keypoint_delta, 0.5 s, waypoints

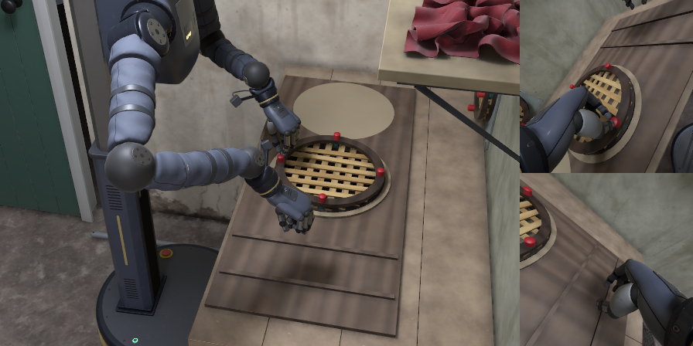R 75 1159 1210, 0 100 0, 98 0 -20, 14, tips 15 26 124, 15 67 126, 6 43 74, -10 40 66, -21 39 60. L 51 1198 1564, 0 100 0, -74 0 67, 0, tips 15 -38 125, 16 -56 125, 6 -44 74, -10 -40 66, -21 -39 60. Base. Camera 1285, 0 63 77, 100 1 0

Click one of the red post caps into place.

R500500500496500501504500499t500500500i500500500m500500500r500500499l500500500 L500513502497501503504501497t500500500i500500500m500500499r500500500l500500500 B500500500
